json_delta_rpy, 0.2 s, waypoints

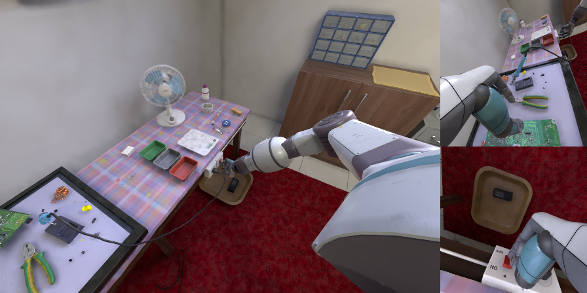R 739 -506 453, 96 8 -27, -27 -2 -96, 0, tips 30 55 100, 26 60 154, 8 54 93. L 610 454 862, 0 -1 -100, -73 69 -1, 25, tips 22 -26 153, 22 -90 155, 8 -54 93. Base. Head -40 46. Camera 217 -52 1324, 53 -45 -72, -65 -76 0

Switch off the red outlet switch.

{"right": {"position": {"x": 5.6, "y": 2.4, "z": 1.7}, "rotation": {"roll": 0.0, "pitch": -0.1, "yaw": 0.0}, "thumb": {"thumb_x": 0.0, "thumb_y": 0.0, "thumb_z": 0.3}, "index": {"index_x": 0.1, "index_y": -1.6, "index_z": -0.3}, "middle": {"middle_x": 0.0, "middle_y": 0.0, "middle_z": -0.1}}, "left": {"position": {"x": 0.0, "y": 0.1, "z": -0.1}, "thumb": {"thumb_x": 0.1, "thumb_y": -0.6, "thumb_z": 0.0}, "index": {"index_x": -0.1, "index_y": 0.2, "index_z": 0.0}, "middle": {"middle_x": 0.0, "middle_y": -0.3, "middle_z": -0.3}}, "base": {"forward": -0.1, "left": 0.0, "turn_left": 0.0}, "head": {"pan": 0.1, "tilt": 0.0}}
